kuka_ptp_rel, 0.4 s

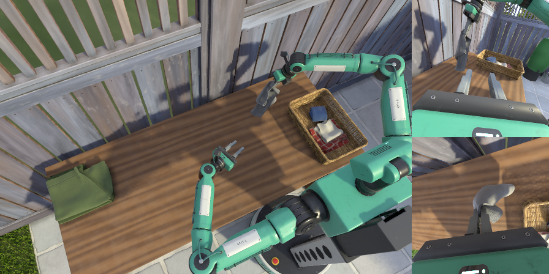R joints 116 22 -116 83 116 -59 55, 690 -42 1095, 20 26 -95, 0 -97 -26, 4. L joints -21 84 10 122 162 -40 -89, 470 284 1077, 32 -93 -15, -95 -33 1, 36. Torso joints 639. Base. Camera 46 667 2326, 39 -19 -90, -43 -90 1

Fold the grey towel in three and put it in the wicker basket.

R: PTP_REL {A1 5.00, A2 -1.12, A3 1.25, A4 1.88, A5 -0.01, A6 -2.72, A7 -0.05}
R: GRIP(2.1)
L: PTP_REL {A1 -0.10, A2 -0.03, A3 0.19, A4 0.00, A5 -0.07, A6 -0.04, A7 0.13}
